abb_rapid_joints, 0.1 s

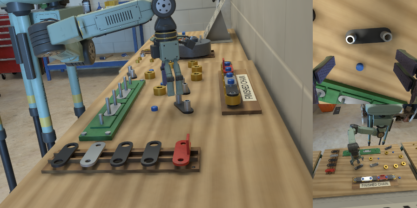R joints 83 106 -79 94 -73 100 -12, 655 -278 69, 0 0 -100, 44 -90 -1, 109. Torso joints 581. Base. Camera 888 -1264 380, -26 91 -33, 97 24 -9
MoveAbsJ [82.5,106.2,-79.0,94.2,-72.5,99.5,-11.6], vmax, fine, tool0;
g_MoveTo 108.6;
Set_torso [580.8];
Set_base [0.0,0.0,0.0];

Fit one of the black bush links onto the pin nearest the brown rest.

MoveAbsJ [77.3,105.6,-80.4,89.8,-74.0,98.9,-15.3], vmax, fine, tool0;
Set_base [0.0,-0.1,0.0];
